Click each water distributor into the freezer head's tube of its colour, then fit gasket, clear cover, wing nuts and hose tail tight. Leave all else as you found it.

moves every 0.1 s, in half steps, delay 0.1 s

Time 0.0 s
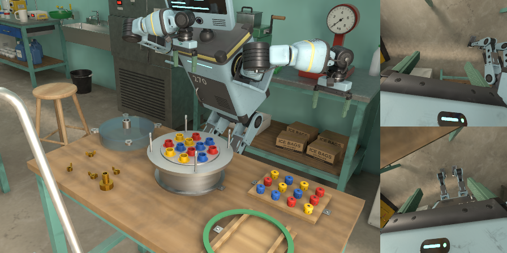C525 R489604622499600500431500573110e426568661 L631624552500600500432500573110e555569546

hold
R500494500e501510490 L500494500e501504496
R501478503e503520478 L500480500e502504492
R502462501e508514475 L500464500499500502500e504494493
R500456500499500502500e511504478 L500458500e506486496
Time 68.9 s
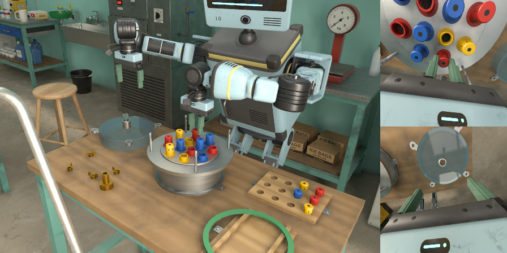C525 R435607576499600500421500561110e429579648 L502633521499600500421500561025e572582487

L503536499
L503518499
L502502501
L502498501
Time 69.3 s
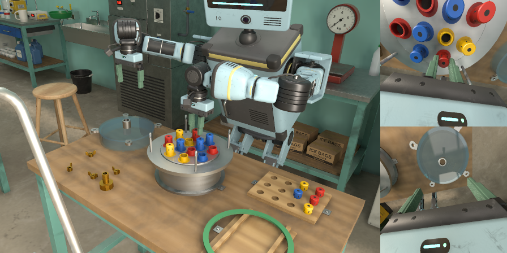C525 R435608577500600500421500561110e429579648 L502634521499600500421500561025e572583487

L502496501
hold
hold
L502496501501500498512
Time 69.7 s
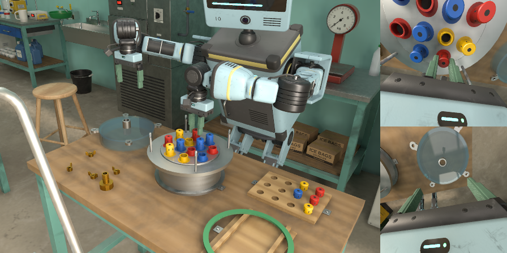C525 R435607576500600500421500561110e429579648 L502634521500600500421500561025e572583487

hold
hold
hold
hold
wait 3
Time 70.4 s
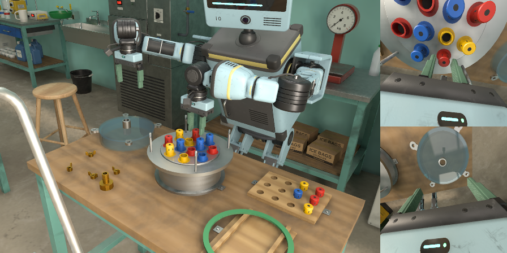C525 R435607576500600500421500561110e429579648 L503633521500600500421500561037e572582487

L500498500
L500480500
L501458498
L511438491
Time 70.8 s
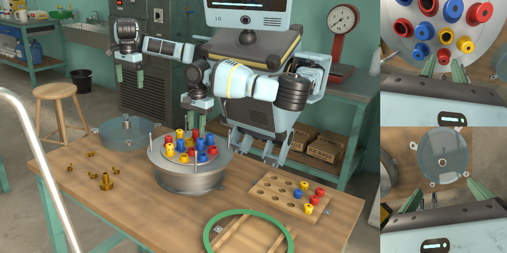C525 R435607576500600500421500561110e429579648 L503630521500600500421500561037e572582487

L527434481e532462492
L554454463
L577478449
L589494440
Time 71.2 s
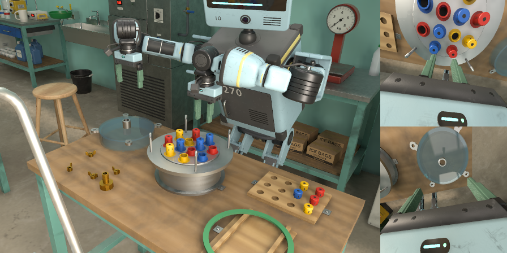C525 R435607576500600500421500561110e429579648 L511619515500600500421500561037e579575485

L591500439
L591502441
L591502441e601506487
L589508440
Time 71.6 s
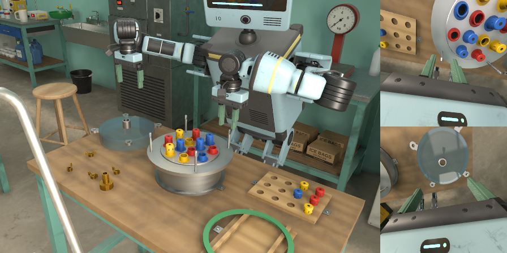C525 R435607576500600500421500561110e429579648 L531618502500600500421500561037e600578479

L587516440
L586528442
L583538445
L580548448e589526516
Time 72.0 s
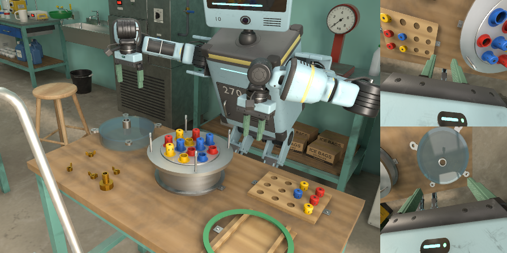C525 R435607576500600500421500561110e429579648 L550623489500600500421500561037e622582478

L578554447e586524521
L578556447e580522526
L577558449e573526528
L575554449e570520531
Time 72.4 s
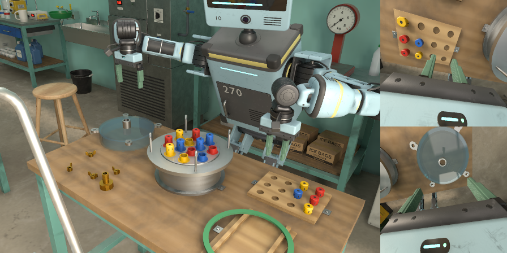C525 R435607576500600500421500561110e429579648 L567634478501600501421500561037e641588483

L572554452
L559546460
L545546472498500499500
L525540483
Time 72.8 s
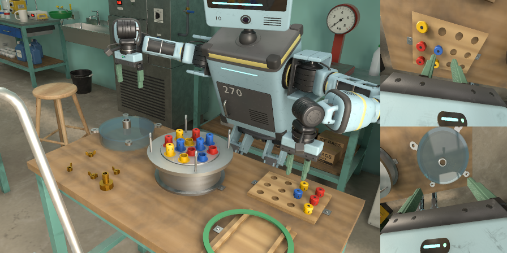C525 R435607576500600500421500561110e429579648 L581646469500600501421500561037e654592489

L511536491
L504520495
hold
L500500500
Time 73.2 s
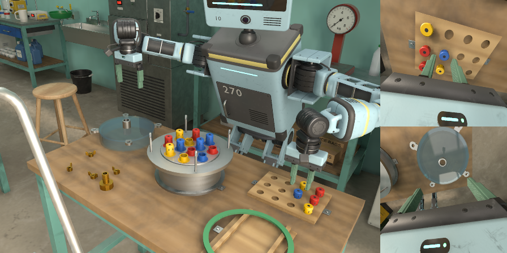C525 R435607576500600500421500561110e429579648 L583652467501600500421500561037e657594491

L499500502
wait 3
L498516499
L496532499499500502500
L498538499
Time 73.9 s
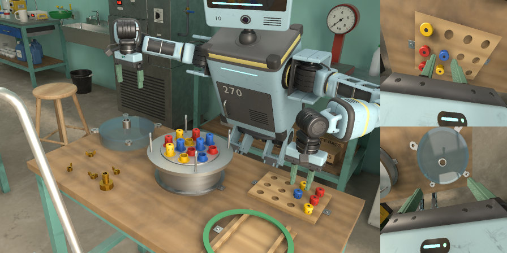C525 R435607576500600500421500561110e429579648 L583653467501600500421500561037e656594491

L500534500
L500520500
hold
hold
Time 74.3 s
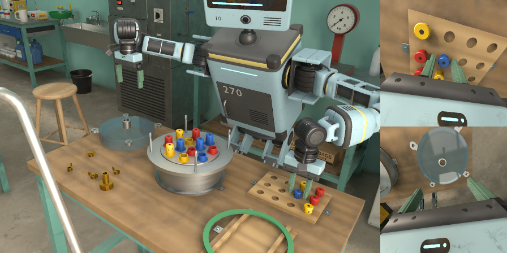C525 R435607576500600500421500561110e429579648 L583660467500600500421500561037e656595491

L499500502500500500478
hold
hold
hold
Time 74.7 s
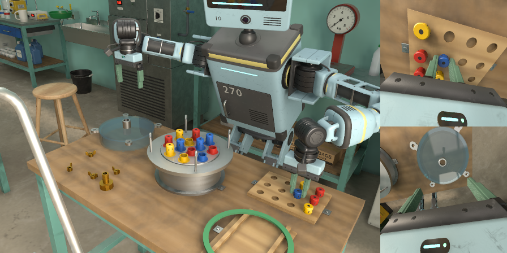C525 R435607576500600500421500561110e429579648 L583660467500600500421500561026e656595491

hold
hold
L500480500
L498456499
L485432501
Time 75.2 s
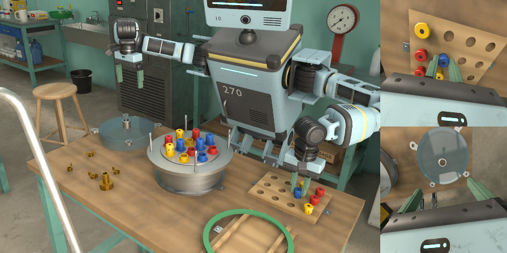C525 R435607576500600500421500561110e429579648 L583657467500600500421500561025e656595491

L470420507
L446422512
L425432516e438478465
L416438519e423470465
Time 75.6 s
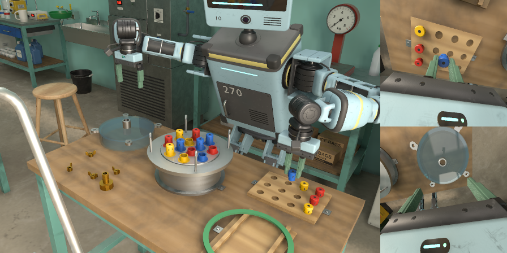C525 R435607576499600500421500561110e429579648 L574641469500600500421500561025e651592488

L415438521
L415436521
L416442519
L414440518
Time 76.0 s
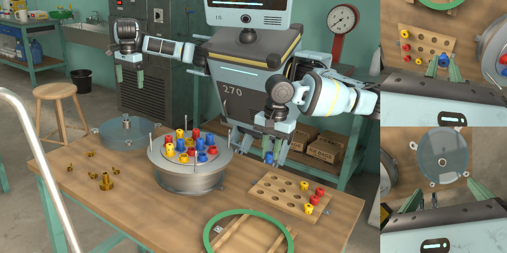C525 R435607576500600500421500561110e429579648 L556627473500600500421500561025e634586481

L412446520
L409456521e405468494
L402466523e405470501
L400480524e403478506
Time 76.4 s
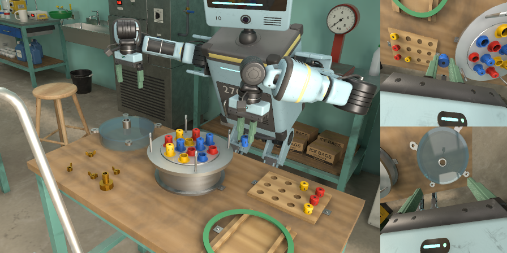C525 R435608576500600500421500561110e429579648 L536617478500600500421501561025e614580478

L398490524
L401502520
L410512519
L432532516
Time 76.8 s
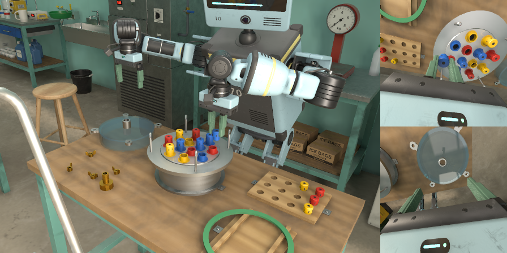C525 R435607576500600500421500561110e429579648 L515615482501600500421501561025e593577480

L457550509
L482552503
L496542501
L500524500
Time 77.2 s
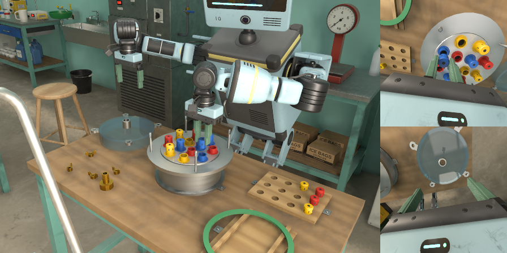C525 R435607576500600500421500561110e429579648 L507625484500600499421500561025e583580482

L500508500502500501500
hold
hold
hold
L501510503
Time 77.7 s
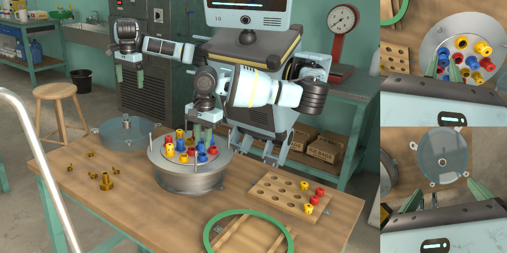C525 R435607576500600500421500561110e429579648 L507627484500600500421500561025e584582482

L503518505498500499500
L503524505
L501524503
L500528500
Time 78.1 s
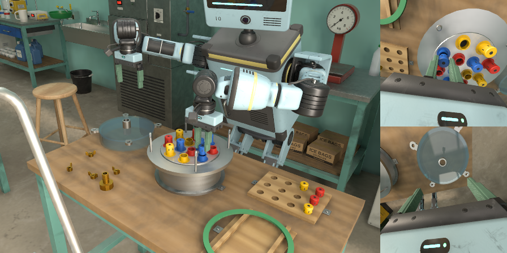C525 R435607576500600500421500561110e429579648 L507631485500600499421500561025e584584482

L500532500
L500534500
L502538501
L502540501
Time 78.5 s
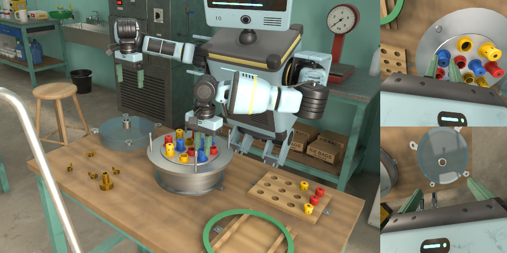C525 R436607577499600500421500561110e429579648 L507633485499600499421500561025e584586481

L502538501
L502520501
L502504501
L502500501
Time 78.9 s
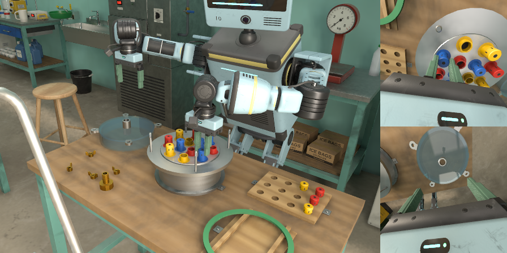C525 R435608577500600500421500561110e429579648 L507633485499600499420500561025e584586481

L502498501
hold
hold
L502498501501500498512
hold
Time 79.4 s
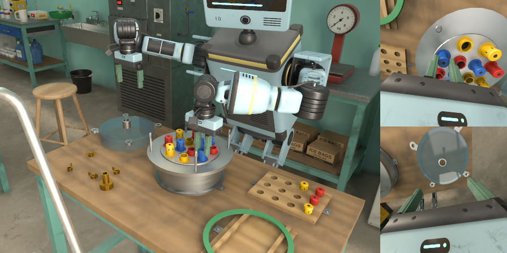C525 R435607576500600500421500561110e429579648 L507633485499600499421500561025e584586481

hold
hold
L498498499
L500480500
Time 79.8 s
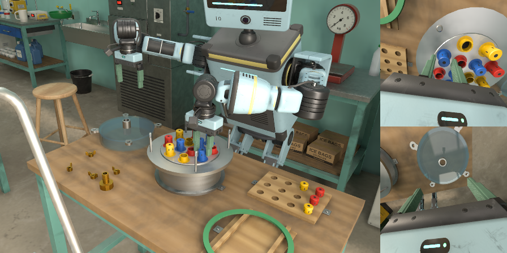C525 R435607576500600500421500561110e429579648 L507633485500600499421501561037e584586481

L502458501e501474503
L515440499e515462501
L535434497
L565452494
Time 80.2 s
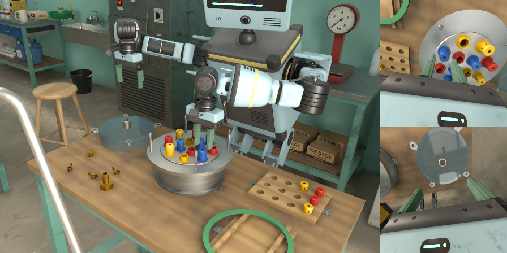C525 R435607576500600500421500561110e429579648 L508625485500600499421501561037e585581482

L591480492
L604496490
L606504490
L606514492
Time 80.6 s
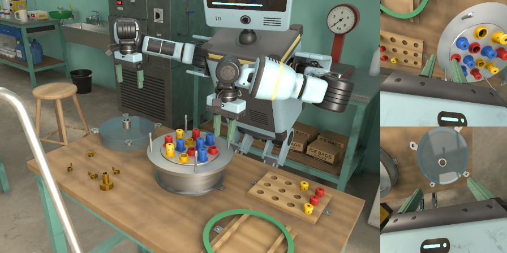C525 R435607576500600500421500561110e429579648 L526619483500600499420501561037e602579478

L604522492
L600534490
L598542490
L595550491e602522523
